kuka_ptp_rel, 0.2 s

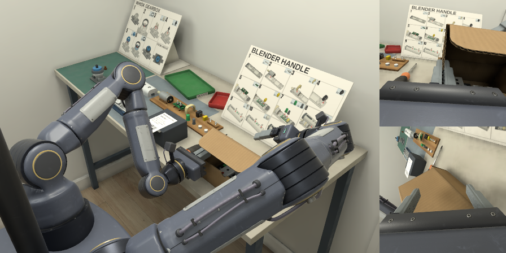R joints 9 59 18 57 22 67 139, 631 -49 137, -1 82 -58, 53 -49 -70, 96. L joints 12 72 25 124 -4 -107 137, 529 94 99, 100 4 5, 4 -100 4, 3. Torso joints 527. Base. Camera -48 -554 766, 50 66 -56, 78 -62 -3

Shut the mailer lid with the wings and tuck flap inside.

R: PTP_REL {A1 0.50, A2 0.45, A3 0.11, A4 3.39, A5 0.43, A6 -3.27, A7 -1.94}
L: GRIP(3.2)
